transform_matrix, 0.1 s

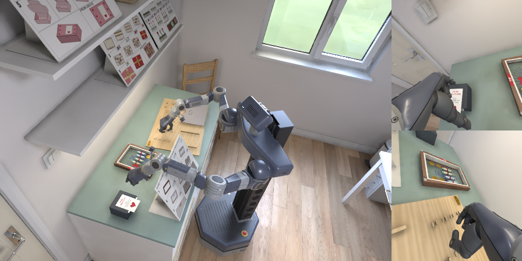R 447 -430 62, -3 -2 -100, 97 22 -4, 6, tips 18 32 106, 18 63 108, 6 44 74, -10 40 66, -21 39 60. L 693 40 200, 1 -14 -99, -100 8 -2, 64, tips 15 7 125, 15 -101 125, 6 -44 74, -9 -40 66, -21 -40 60. Base. Camera 694 877 1422, -24 -67 -70, -96 25 9
right matrix: -0.224 0.974 -0.034 0.447 0.975 0.224 -0.016 -0.430 -0.007 -0.037 -0.999 0.062; gripper: 0.006; thumb: 0.018 0.032 0.106; index: 0.018 0.063 0.108; middle: 0.006 0.044 0.074; ring: -0.010 0.040 0.066; little: -0.021 0.039 0.060
left matrix: -0.079 -0.997 0.006 0.693 -0.987 0.077 -0.138 0.040 0.138 -0.017 -0.990 0.200; gripper: 0.064; thumb: 0.015 0.007 0.125; index: 0.015 -0.101 0.125; middle: 0.006 -0.044 0.074; ring: -0.009 -0.040 0.066; little: -0.021 -0.040 0.060
base: 0.000 0.000 0.000

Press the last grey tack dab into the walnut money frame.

right matrix: -0.068 0.997 -0.028 0.430 0.998 0.068 -0.008 -0.463 -0.006 -0.028 -1.000 0.062; thumb: 0.017 0.031 0.107; index: 0.018 0.062 0.108; middle: 0.006 0.044 0.075; ring: -0.011 0.040 0.066; little: -0.021 0.039 0.059
left matrix: -0.078 -0.997 0.006 0.693 -0.987 0.077 -0.138 0.040 0.137 -0.017 -0.990 0.201; thumb: 0.016 0.007 0.124; middle: 0.006 -0.044 0.075
base: 0.000 0.000 -0.001
